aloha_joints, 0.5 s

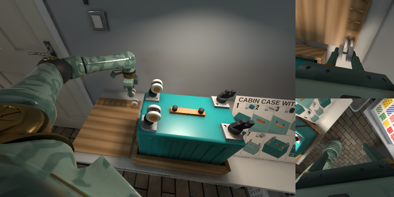R joints 117 -23 67 96 -2 159 29, 415 -390 500, 0 0 -100, 0 -100 0, 110. L joints 75 64 -77 82 110 -96 -13, 503 454 142, 0 1 -100, 86 51 0, 37. Torso joints 306. Base. Head 38 45. Camera 143 50 624, 56 43 -71, 61 -79 0
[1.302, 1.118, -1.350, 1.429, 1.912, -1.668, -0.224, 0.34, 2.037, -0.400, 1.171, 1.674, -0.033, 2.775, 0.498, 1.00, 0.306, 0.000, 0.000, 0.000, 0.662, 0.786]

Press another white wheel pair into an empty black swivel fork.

[1.493, 0.950, -1.375, 1.509, 2.058, -1.920, 0.132, 0.00, 2.038, -0.400, 1.171, 1.674, -0.033, 2.775, 0.498, 1.00, 0.306, 0.000, 0.000, 0.000, 0.662, 0.786]
